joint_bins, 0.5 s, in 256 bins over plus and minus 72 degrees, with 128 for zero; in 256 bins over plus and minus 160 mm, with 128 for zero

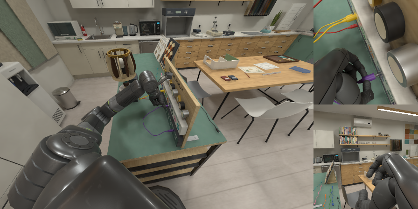R joints 23 46 37 117 98 -75 22, 385 -332 452, 38 79 -49, 78 1 62, 15, tips 17 25 107, 17 68 108, 6 43 75, -10 40 66, -22 39 60. L joints 34 48 -21 117 53 -102 92, 444 257 165, -1 -55 -83, -64 -64 43, 1, tips 18 -35 106, 19 -56 108, 6 -45 62, -10 -43 55, -22 -42 50. Torso joints 372. Base. Head 35 44. Camera 60 46 609, 59 41 -69, 57 -82 0

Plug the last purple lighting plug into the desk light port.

128 128 128 128 128 128 128 41 128 128 128 128 128 128 128 128 128 128 128 128 128 128 128 131 125 125 126 126 126 129 1 128 127 127 128 130 127 128 128 128 128 128 128 128 128 128 128 128 128 128 128 128
